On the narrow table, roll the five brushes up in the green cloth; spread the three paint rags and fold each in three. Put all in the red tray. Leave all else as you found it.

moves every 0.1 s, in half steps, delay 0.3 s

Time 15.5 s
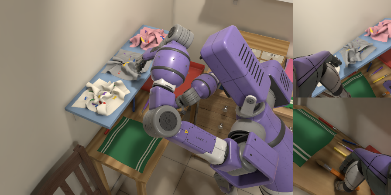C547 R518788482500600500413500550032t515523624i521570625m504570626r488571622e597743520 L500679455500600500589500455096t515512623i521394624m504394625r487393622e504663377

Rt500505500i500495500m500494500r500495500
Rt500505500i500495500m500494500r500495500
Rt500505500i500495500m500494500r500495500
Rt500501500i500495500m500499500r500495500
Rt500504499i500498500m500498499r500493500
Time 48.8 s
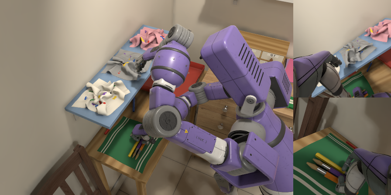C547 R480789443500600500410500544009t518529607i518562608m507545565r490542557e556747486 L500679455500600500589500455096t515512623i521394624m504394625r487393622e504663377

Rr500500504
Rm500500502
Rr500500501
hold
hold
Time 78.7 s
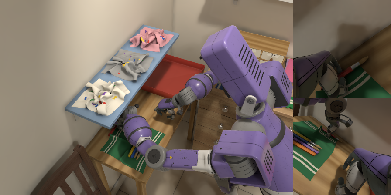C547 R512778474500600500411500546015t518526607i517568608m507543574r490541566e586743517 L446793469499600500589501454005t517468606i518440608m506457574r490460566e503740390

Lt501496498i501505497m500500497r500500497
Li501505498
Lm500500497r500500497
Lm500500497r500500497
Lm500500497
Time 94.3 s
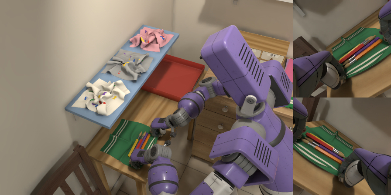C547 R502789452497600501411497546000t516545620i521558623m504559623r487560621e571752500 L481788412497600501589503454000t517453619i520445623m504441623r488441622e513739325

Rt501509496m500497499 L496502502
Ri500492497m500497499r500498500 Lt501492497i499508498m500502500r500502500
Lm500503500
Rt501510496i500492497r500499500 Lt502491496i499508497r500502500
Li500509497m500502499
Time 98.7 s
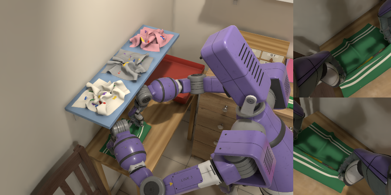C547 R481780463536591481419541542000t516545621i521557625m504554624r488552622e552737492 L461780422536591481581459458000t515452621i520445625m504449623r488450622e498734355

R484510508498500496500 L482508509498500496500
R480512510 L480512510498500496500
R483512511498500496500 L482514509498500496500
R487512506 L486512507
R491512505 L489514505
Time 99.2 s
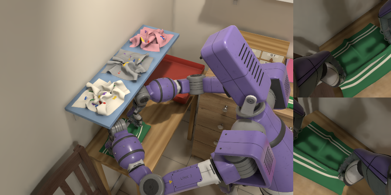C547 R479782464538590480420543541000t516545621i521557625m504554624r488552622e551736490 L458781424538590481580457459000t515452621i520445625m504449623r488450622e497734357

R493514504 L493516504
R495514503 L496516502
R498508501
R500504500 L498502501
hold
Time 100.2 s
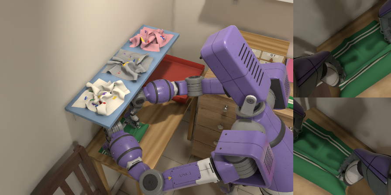C547 R476786466539590480420544541000t516545621i521557625m504554624r488552622e549736487 L455786425539590480580456459000t515452621i520445625m504449623r488450622e497735362

R511500495 L512502492
R511500495 L513502494
R513502495 L512502492
R512502496 L510500493
R507500496 L506500495
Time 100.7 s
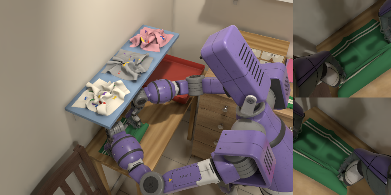C547 R477786465539590480420544541000t516545621i521557625m504554624r488552622e550736488 L457786424539590480580456459000t515452621i520445625m504449623r488450622e498736360

hold
R501500502
hold
hold
L500500500
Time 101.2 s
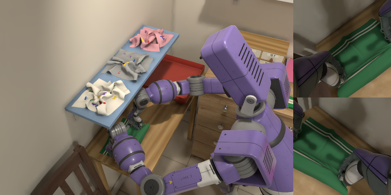C547 R479786464539590480420544541000t516545621i521557625m504554624r488552622e552737490 L459786423539590480580456459000t515452621i520445625m504449623r488450622e498736358

hold
hold
hold
R498500501t501510496i499490496m500496499 L498500501t502491496i500511496
R495498503501500502500t500502499i499495498m500499500r500504500 L495498503501500502500t501499500i500506498m500498501r500496500
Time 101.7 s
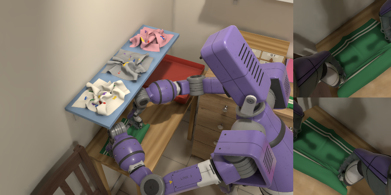C547 R480786464539590480420544541000t516545621i521557625m504554624r488552621e552737490 L459786423539590480580456459000t515452621i520445625m504449623r488450622e498736358

R493496504502500504500t499493502i499500500m500504501r500507500 L493496504502500504500t500509503i501499500m500493502r500492500e496492497
R495496503t499489503i500502500m500505501r500508500 L495496503502500504500t500512503i500497500
R495498503502500504500t499486503i500505500m500507501r500507500 L495496503502500504500t500513502i500494500m500492501r500492500
R494498501t500493501i500503500m500504500r500503500 L495498503t500506501i500497500m500498500r500497500
R495496503502498504500t500495500i500504500m500504500r500504500 L495498503502500504500t500506500i500495500m500495500r500494500
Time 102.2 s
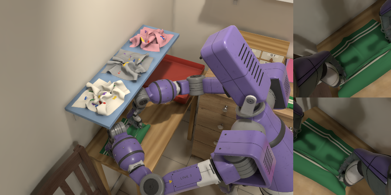C547 R478786465537591480420542542000t515542622i521557625m504556625r488557621e551737490 L458786423538591481581458459000t515457623i521444625m504445625r488444622e498736358

R495496503503498505500t500498500r500502500 L495496503503500505500t500503500i500498500m500498500r500498500
R496496502503500505500t500496500i500505500m500504500r500505500 L496496502503500505500t500506500i500494500m500494500r500495500
R496496502503502505500i500503500r500503500 L496496502503500505500t500503500i500498500m500498500r500498500
R495496503503500505500t500495500i500505500m500505500r500505500 L495498503503500505500t500505500i500495500m500495500r500495500
R493496504504500507500 L493496504504500507500i500496500r500496500
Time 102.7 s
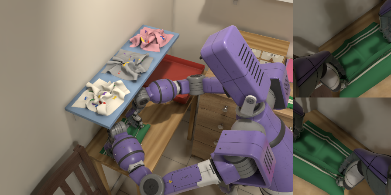C547 R477785466534592483418538542018t515531624i521563625m504563625r487563621e551737490 L456785424534592483582462458016t515469624i521438625m504438625r488437622e498735357

R487494505506500513500m500502500 L488492508506500513500
R481492507509500518500 L482488513509500518500
R479490506510500520500 L479488517510500520500
R475490508510500520500 L476490519511500521500
R473494509511500521500 L476494519511500521500
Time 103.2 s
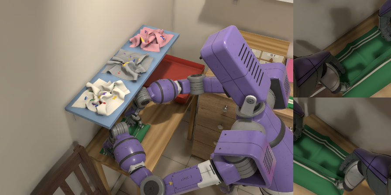C547 R474784467526596487415529544028t515525624i521569625m504568625r487569621e552737491 L453784426526596487585471457027t515474624i521432625m504432625r488431622e498735356

R473498509512500523500 L478498518512500523500
R473500509513500525500 L478500518513500525500
R473500509512500523500e504502504 L477500516512500523500
R484500504507500514500 L487502509507500514500
R494500501
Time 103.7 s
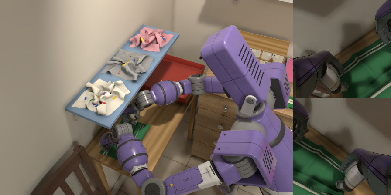C547 R466782470506600497411506545028t515525624i521569625m504568625r487569621e554738492 L446782431505600497589494455027t515474624i521432625m504432625r488431622e499737354

L500500500
hold
R498500501 L498500501
R487506509 L487506505
R476512514 L477512507
R475516517 L475516508
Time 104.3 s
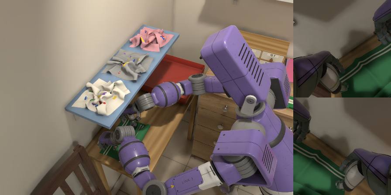C547 R463782471497600502411496546028t515525624i521569625m504568625r487569621e554739493 L443782433497600501589504455027t515474624i521432625m504432625r488431622e500739353

R480516514 L479516508
R489514505 L488514504
R496514500 L496514502
R500514500 L500514500
R501512502 L500512500
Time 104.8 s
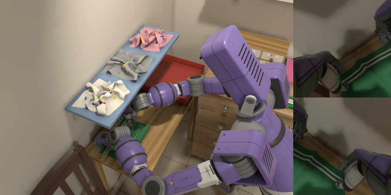C547 R457786474497600502411497546028t515525624i521569625m504568625r487569621e552738490 L438786435497600501589503455027t515474624i521432625m504432625r488431622e500739357

R500508500 L500508500
hold
hold
Rt500502500i500499500m500498500r500497500 L502506499t501498500i500502500m500502500r500502500
R502504499t501503500m500499500r500495500 Lt501496500m500501500r500506500
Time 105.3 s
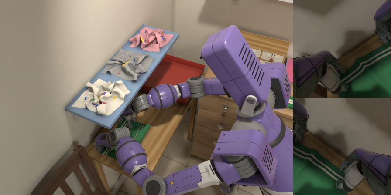C547 R457788474497600502411496546028t515525624i521569625m504568625r487569621e552739489 L438788435497600501589504455028t514474624i521432625m504432625r488431622e500740358

Rt501510498i500496499m500498499r500495500 L501506497t502490498i500505499m500503499
R503504501t502513497i500494499m500497499 L503506496t502482495i500509497m500505498r500504500
Rt502517495i500491498m500495498r500498500 Lt502481494i500511497m500506498r500502500
Rt501510497i500494499m500496499r500498500 L502502499r500502500
R502500499t499493503i500501501m500498501r500496500 Lm500503500r500503500
R504500498t498491505i500502502m500499502r500495500 L502500499t501495499i499504499m500503500
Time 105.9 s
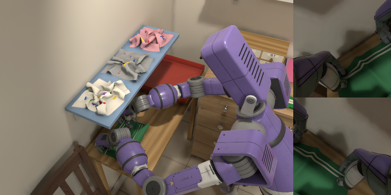C547 R458789474497600502411497546013t516536622i521563624m504565624r487564621e552739489 L438788435497600501589504455008t516461621i521440623m504437624r488437622e500741358

Rt499494503i500500501m500498501r500496500 L504500498t501494499i499505499m500503500r500503500
R502502499t499500501i500497500m500496500r500495500 Lt501494498i500506499m500503500
Rt500502500i500496500m500495500r500495500 L502502499t501493498i500508498m500503500r500503500
R504502498t500502501m500495501r500495500 L502502499t501492497i500509498r500503500
Rt500502500i500497500m500495500r500495500 Lm500502499r500503500
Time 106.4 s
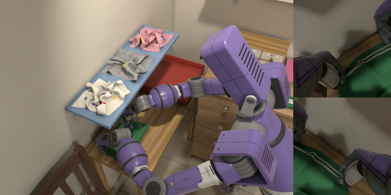C547 R458788474497600502411496546009t515537624i521561625m504561625r487558622e553740489 L439788434497600501589504455000t516455620i520442624m504442623r488441622e500741357

Rt500503501i500496501m500494500r500495500 Lt501491497i499510497m500503500
Rt500503500i500496500m500494499r500495500 Lt501490496r500502500
Rt500504500i500494500m500494500
Rt500505500i500494499m500495500 Lt501489496i500511496m501503499r500502500
Ri500494499
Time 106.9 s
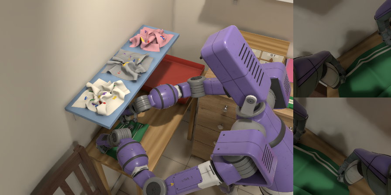C547 R459788474497600502411496546000t515540624i521556626m504554626r487550622e553740490 L439788434496600502589504455000t516455621i521442625m504445623r488445622e500741357

Rt500506499i500494498
Rt501510496i499492497m500496498 Lt501488495i499512496m500504498r500501500
Rt502518493i498488496m501494497
Rt502523490i498486494m501493496
Lr500501500
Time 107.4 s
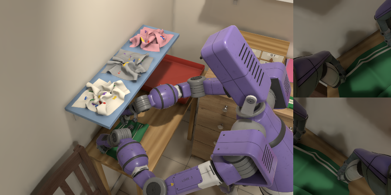C547 R459788473497600502411496546000t515542625i522551626m504548626r487547622e553740490 L439788434496600502589504455000t516454621i521442625m505445624r488447622e500741357

Ri498485494 L500502500
R501492502i497486494 L502494499
R503482501501500502500t502521491i496486494 L503484496501500502500
R504476500 L503478496
R506476499502500504500 L504476496501500502500e495486487
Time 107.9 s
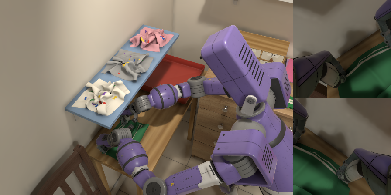C547 R459788474497600502411497546000t515545624i524550626m504546625r487547622e553740490 L439788434497600501589504455000t516454622i521443625m504446624r488448622e500741357

R510476497503500505500 L508476494503500505500
R515474495505500509500t501497500i499499499m500504500r500504500 L513476491505500509500
R520474490505500509500e515500521 L519476488505500509500
R520478490505500509500r500503500e514498520 L520476490505500509500
R513488494t502511496i499492497m501499499 L513486494
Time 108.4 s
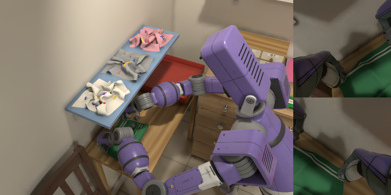C547 R461782473493600504411492545000t514546624i522551626m504547625r487547622e554739493 L441782433493600503589508455000t516454622i521443625m504446624r488449622e500739353

Rt501505499i500495499m501500500
R500500500500500500500t501504499
Rt501502499i500496499
R500500500t500501499i499497499m499500500
hold
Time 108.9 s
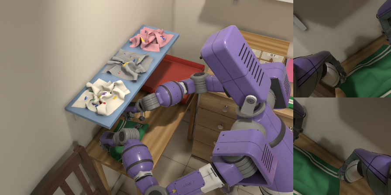C547 R464778472488599506412486545000t514545624i521553626m504550625r487551622e557739496 L444778431488599506588514455000t516454622i521443625m504446624r488449622e501739348

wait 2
Ri500499499
hold
Rm501500500
Rt501503499
Rt501503499i501501500
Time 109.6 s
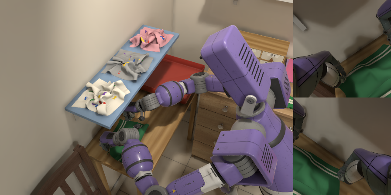C547 R464778472488599506412486545000t514542624i521550626m503550625r487551622e557739496 L444778431488599506588513455000t516454622i521443625m504446624r488449622e501739348

hold
Rt501503499
Rt500502499
hold
Rt500503499
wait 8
Rt500503498
Ri500502500
hold
Rm500499500
R497502499i501503501
R491504500498500496500t500499500i501506501m500502500r500502500
R486506503496500493500t500496500i501508501m500505500r500504500
R484508504496500493500t500489500i501512501m500510500r500509500
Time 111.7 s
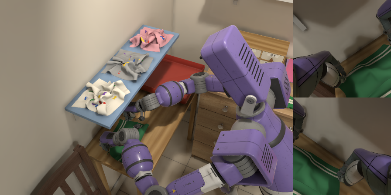C547 R464778472488599506412486545000t513541623i522549625m504550625r487551622e557739496 L444778431488599506588513455000t516454622i521443625m504446624r488449622e501739348

R483510502496500493500t500495501i500508501m500505501r500504500
R485510501496500493500t500493501i500512500m500507500r500507500
R487510502496500493500t501497501i499505499
R487512502496500493500t501492500i499508499m500509500r500509500
R487512502497500495500t501498500i499501499m500503500r500503500
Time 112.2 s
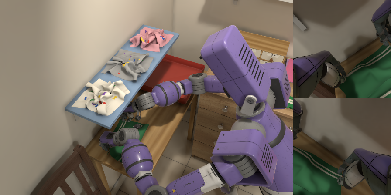C547 R461780472493600504411492545010t513533623i523559627m504557625r487558622e554738493 L444778431488599506588513455000t516454622i521443625m504446624r488449622e501739348

R491514500t500494500i500505499m500506500r500506500
R494516501t500497500i500502500m500503500r500503500
R496516500t500495500i500504500m500505500r500505500
R496516500t501498500
R497514499
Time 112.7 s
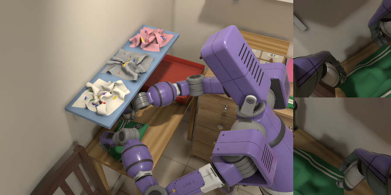C547 R458783472499600501411498546024t514527624i521567626m504565625r487566622e551737489 L444778431488599506588513455000t516454622i521443625m504446624r488449622e501739348

R500514500
R500512500
R500510500
hold
hold
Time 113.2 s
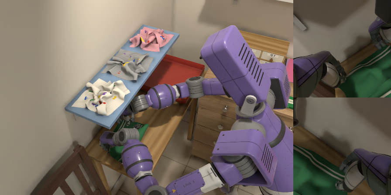C547 R457787472498600501411498546032t515523624i521571626m504570625r487571622e551738487 L444778431488599506588513455000t516454622i521443625m504446624r488449622e501739348

Rt500503501i500497500m500497500r500497500
Rt501506499i499496499m500498499r500494500
Rt501515497i499491498m500496499r500494500
Rt502520494i499488497m500494498r500495500
Rt502516495m500495499
R502500499t501511496i500494498m500495499r500497500
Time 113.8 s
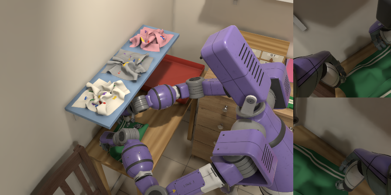C547 R457788472498600501411498545028t515525624i521568625m504568625r487568622e551739487 L444778431488599506588514455000t516454622i521443625m504446624r488449622e501739348

Rt500505499i500496499r500497500
Rt500504500m500497500r500497500
R500500500i500496499m500497500r500497500
Rt498486505i501506503m500502502r500502500
R502500499t498488505r500501500
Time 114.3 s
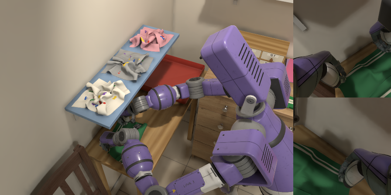C547 R457789472498600501411498546000t517545619i520557622m504561623r487562622e551739487 L444778431488599506588513455000t516454622i521443625m504446624r488449622e501739348

Rt499491504r500499500
Rt501504499i500499500m500499500r500496500
Rt502513496i499493498m500495499r500496500
Rt502517494i499491497m500494498
Rt501514494i500492497
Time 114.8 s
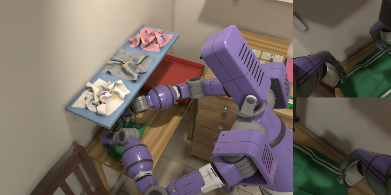C547 R457788472498600501411498545010t515537624i521561625m504562625r487561622e551739487 L444778431488599506588514455000t516454622i521443625m504446624r488449622e501739348

R502500499t501510496i500493497m500497499r500499500
Rt499489504i500501501m500501502r500501500
Rt500494503m500502502r500498500
Rt499490503i500503501r501500500
Rt500498501i500502501r500499500
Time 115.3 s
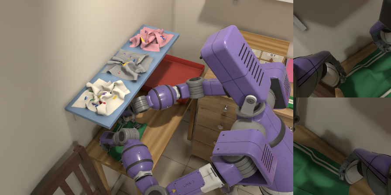C547 R457789472498600501411498546000t516548620i521557624m504556623r487557622e551739487 L444778431488599506588513455000t516454622i521443625m504446624r488449622e501739348

Rt501505498i500497499m500499499r500498500
Rt501511496i500494498m500497499
Rt502516493i500491496m500495498
R502502499r500499500
Ri499492497
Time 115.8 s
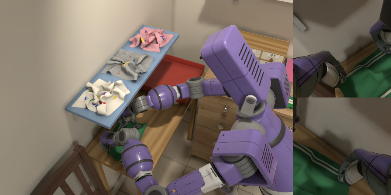C547 R457788472498600501411498546000t516544622i521556624m504556624r488555622e551739487 L444778431488599506588513455000t516454622i521443625m504446624r488449622e501739348

Rt500493504i500501502m500500502r500497500
Rt500495504i500499502m500499502r500495500
Rt500497503i500498501m500498502r500495500
Rt500503501i500495500m500496500r500496500
Rt500503500i500494499m500495500
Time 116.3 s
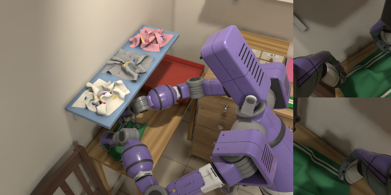C547 R458788472498600501411498546000t515544623i521556625m504554625r488552622e551739487 L444778431488599506588514455000t516454622i521443625m504446624r488449622e501739348

Rt500503500i500493499m500495500
Rt500504499m500497499
Rt501513496i499489497m500495498
Rt502522491i498485494m501493496
R501494502t502525489i498483493m501492496
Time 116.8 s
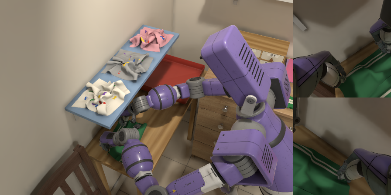C547 R457788472498600501411498546000t515544625i522554626m504550626r488547622e551739487 L444778431488599506588514455000t516454622i521443625m504446624r488449622e501739348

R501478502
R498474501501500502500t503521492i500487495m500495497r500501500
Rt503509496i503495498m500502499r500505500
R500498500t502496499i503504500m500508500r500508500
Rt501493499i501506500m500509500r500508500
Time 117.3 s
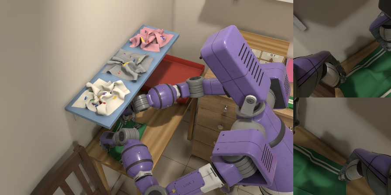C547 R457785472498600501411498546000t513543625i517551625m504547625r488547622e551739488 L444778431488599506588513455000t516454622i521443625m504446624r488449622e501739348

Rr500506500
Rt501497500i500505499
hold
Rt500499500m500501500r500501500
Rt500497500i500502500m500502500r500502500
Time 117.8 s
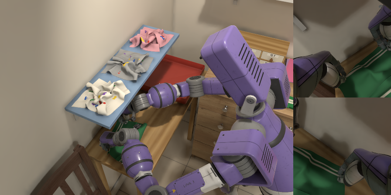C547 R457784472498600502411497546004t515538624i521556626m504557625r488557622e551738488 L444778431488599506588513455000t516454622i521443625m504446624r488449622e501739348

R498498501m500502500r500502500
hold
Ri500501500m500501500r500501500
Rt500497500i500503500m500503500r500503500
R501500502
hold
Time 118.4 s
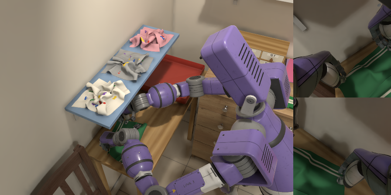C547 R457784472498600502411497546010t515534624i521559625m504559625r488559622e551738488 L444778431488599506588513455000t516454622i521443625m504446624r488449622e501739348

Ri500501500m500501500r500501500
Rt500497500i500503500m500503500r500503500
hold
hold
Ri500501500r500501500
R498500501t501498500i500503500m500502500r500503500
